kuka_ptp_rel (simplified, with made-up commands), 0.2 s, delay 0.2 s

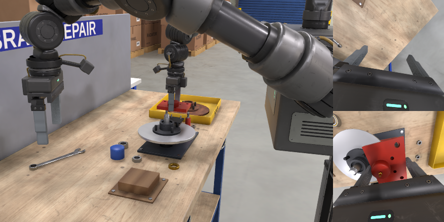R joints 113 50 -120 116 -73 8 -23, 466 -358 143, 1 0 -100, -7 -100 0, 88. L joints 123 23 -131 72 -74 37 149, 619 312 271, 0 0 -100, -27 96 0, 110. Torso joints 733. Base. Camera 234 946 544, 19 -93 -31, -98 -21 3

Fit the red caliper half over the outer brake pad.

R: PTP_REL {A1 0.09, A2 0.20, A3 0.01, A4 0.24, A5 -0.03, A6 -0.06, A7 0.05}
R: GRIP(78.4)
L: PTP_REL {A1 0.17, A2 0.13, A3 0.18, A4 0.43, A5 -0.06, A6 -0.17, A7 0.28}
